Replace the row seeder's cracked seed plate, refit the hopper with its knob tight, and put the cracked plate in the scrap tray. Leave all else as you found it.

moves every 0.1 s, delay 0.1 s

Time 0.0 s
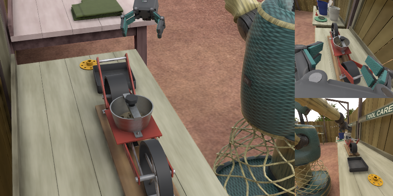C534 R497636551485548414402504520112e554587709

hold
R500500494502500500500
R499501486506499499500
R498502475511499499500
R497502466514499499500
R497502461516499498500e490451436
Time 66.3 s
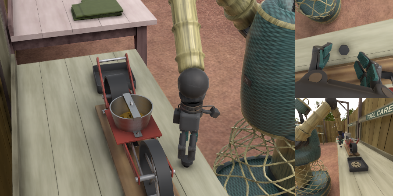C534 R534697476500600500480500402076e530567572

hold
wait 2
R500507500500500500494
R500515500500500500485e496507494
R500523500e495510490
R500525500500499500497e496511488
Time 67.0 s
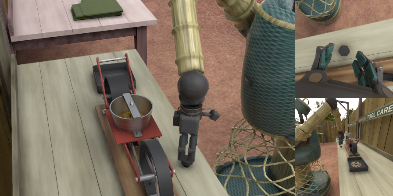C534 R534701476500600500480500402059e530568570

R501521500e497509490
R501515500e498506493
R500507500
R500502500
hold
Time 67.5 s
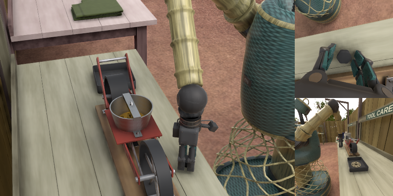C534 R534710476500600500481500402056e528573566

R500500501500500500460
R500500500500500500460
R500500500500500500460
R501500500500500500490
R500500500500500500490
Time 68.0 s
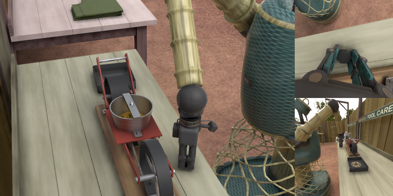C534 R534711476500600500481500402034e528573566

R500500500500500500490
hold
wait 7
R499489500
R499477501500499500500
R498468502500494500500e498491520
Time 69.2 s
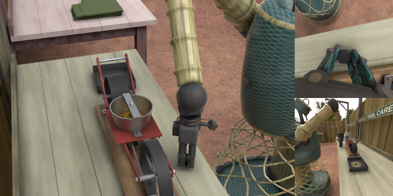C534 R534707476500600500481500402034e529572567

R496464502500488500500e493494524
R493462502500484500500e491496526
R492461502500482500500e491497525
R492462503500481500500e492498524
R491463503501481500500e492500522
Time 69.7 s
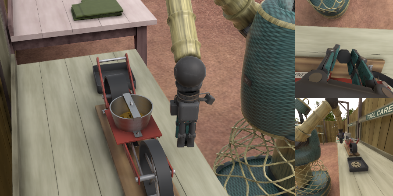C534 R531687477500600500508500400034e526568580

R490465503501482500500e492501521
R489466504500482500500e492502520
R488468505500481500500e492503519
R486470505500481500500e491504517
R482475506501481500500e490507516
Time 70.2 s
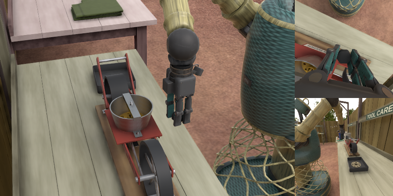C534 R525668480500600500543500410034e521568592

R478481508501481500500e489509515
R472488509500482500500e486512517
R468493511500482500500e484515517
R465494512500482500500e485516517
R465492512500482500500e487515516
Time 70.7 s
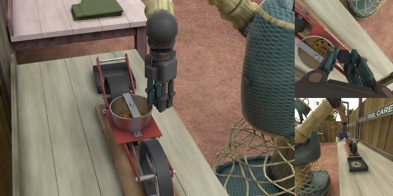C534 R510660485500600500572500430034e514574601

R466489512500482501500e488513515
R468488512500482501500e490512513
R473491510500484500500e492510510
R481496507500488500500e494508506
R489503503501494501500e495507503
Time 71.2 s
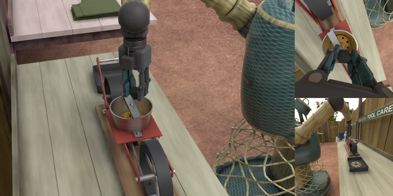C534 R493655491501600499590499457034e508582609

R496509501501498501500e497505500
R499508500
R500503500
hold
R500500500
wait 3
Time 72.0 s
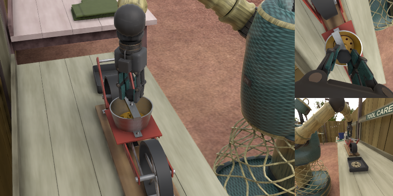C534 R491658492500600500592500460034e506584610

hold
R499501500
R499503500
R500504500
R500504500
R500504500
R500505500
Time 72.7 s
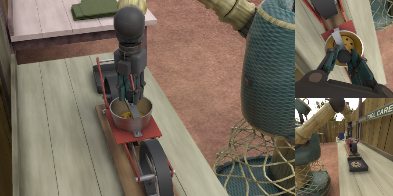C534 R490659492500600500592500460034e506585610

R501505499
R500505500
R500505500
R500503500
hold
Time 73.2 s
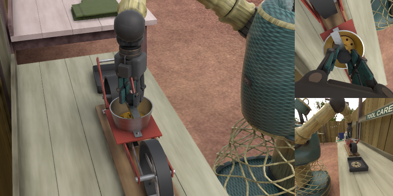C534 R491662492500600500592500460034e505585610

hold
R500502500500506500500
R500502500500514500500e502497500
R500502500500528500500
R500502500500541500500e512483496
R500502500500548500500
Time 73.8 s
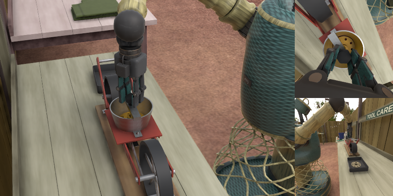C534 R490662492500600500580500441034e507583609

R500502500499549500500e517479493
R500502500500549500500e517480492
R500502500499549500500e518479491
R501502500499549501500e520478490
R501502499500549501500
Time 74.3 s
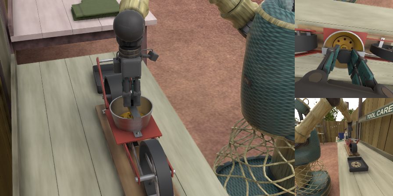C534 R490662492500600500502500400034e516571604

R501502499499549500500e523478486
R501502499500549501500e523479486
R501502499500550501500
R501502499500550501500e528479481
R501502499500549501500
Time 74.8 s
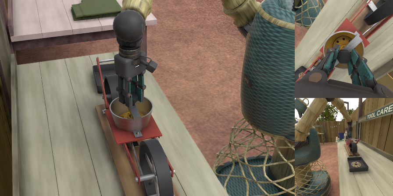C534 R490662492500600500421500439034e529559597

R501502499500545501500
R501502499500528501500e518490487
R501502499500510501500
hold
hold
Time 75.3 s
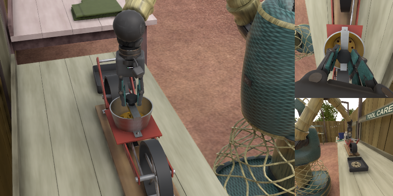C534 R490662492500600500400500497034e539553590

R500500499500500500500
hold
hold
hold
R500500500
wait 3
R500501499500492501512
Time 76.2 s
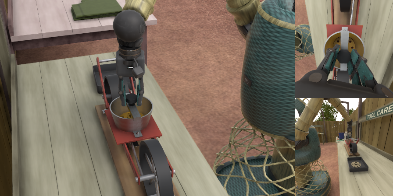C534 R490662492500600500400500497034e539553590

R500502499500482501500
R501502499500467500500e480512514
R501500500500453500500
R499500501500448500500e470521522
R500500500500447500500
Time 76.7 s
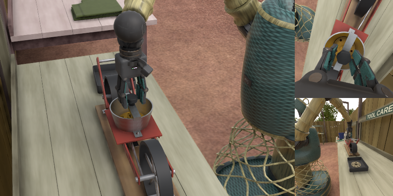C534 R491662492500600500413500451046e532558595

R500500500500447500500e472524518
R500500500500447500500
R500500500500447500500e475525514
R500500500500448500500
R500500500500447500500e478526511
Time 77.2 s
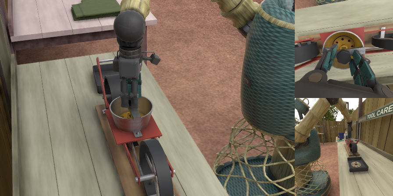C534 R491662492500600500496500400046e517570604

R500500500501447500500
R500500500501446500500e481525507
R501500499500447500500
R500501500500447500500e484524506
R500500500500447500500e485525505
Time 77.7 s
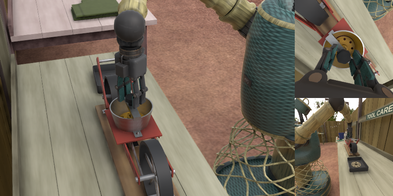C534 R490662492500600500583500444046e506584609

R500500500500447500500
R500500500500447500500e488521503
R501500500501446500500e487523502
R500501500501447500500
R500500499500447500500e490520501
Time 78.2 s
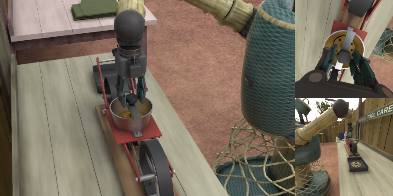C534 R490662492500600500591500542046e499596612

R501499499500447500500
R500501500500448500500e492519500
R500501500500448500500e492520500
R500500500500449500500e493518500
R500499500500450501500e493517499
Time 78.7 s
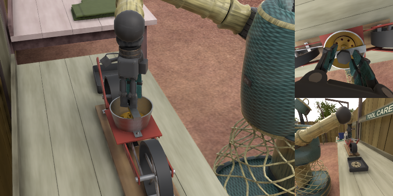C534 R490662492500600500513500599046e494607612

R501500500500450501500
R500501500501449500500e495514499
R500500500501450500500e495516498
R500500500500450500460
R501500500500476500460e498506499
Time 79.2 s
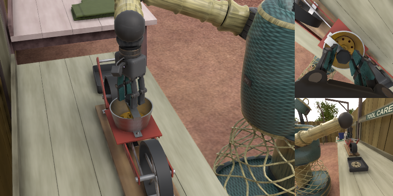C534 R490662492500600500426500567046e491615611

R501500500500518500460e501496500
R499500500500544500464e503490501
R499500500500551500500
R499500500500552500500e506483501
R499500500500552500500e506484501
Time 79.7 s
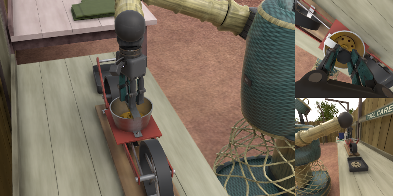C534 R491662492500600500447500585034e492613612

R499500500500552500500e506485501
R499500500500552500500
R499500500499552500500e507483501
R499500500499553500500e507484501
R499500500499553500500e508482500
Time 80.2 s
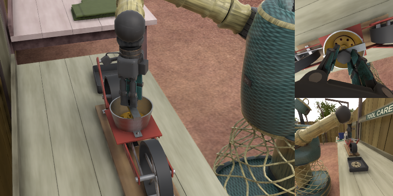C534 R491662492500600500541500591034e495604612

R499500500499552500500e509481500
R500500500499552501500e509481500
R500500500499553501500
R500500500499552501500e512478498
R500501500500551501500
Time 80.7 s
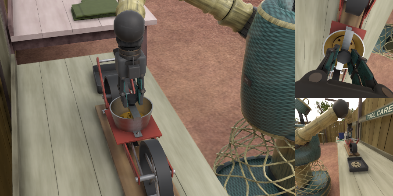C534 R491662492500600500599500516034e500593611

R500501500500552501500e513479497
R500501500500552501500
R500501500500551501500e516477495
R500501500500551501500
R500501500500551501500e518476493
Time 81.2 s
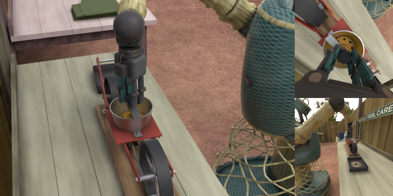C534 R490662492501600500568500427034e508582609

R500501500500550501500
R501501500500551501500e520476490
R501501500500551501500
R501501499500551501500e523477486
R501501499500550501500
